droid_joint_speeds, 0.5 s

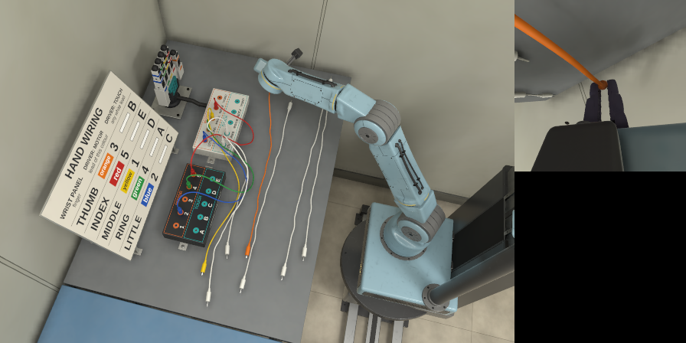R joints 25 33 4 72 -62 74 -99, 596 -348 69, 3 -63 -78, 95 -23 22, 10. Torso joints 236. Base. Camera 468 594 1296, 9 -43 -90, -97 -23 1

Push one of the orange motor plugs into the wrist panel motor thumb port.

[-0.01, 0.19, 0.07, -0.67, 0.38, 0.47, 0.28, 1.00, 0.000, 0.000, 0.000, 0.000]
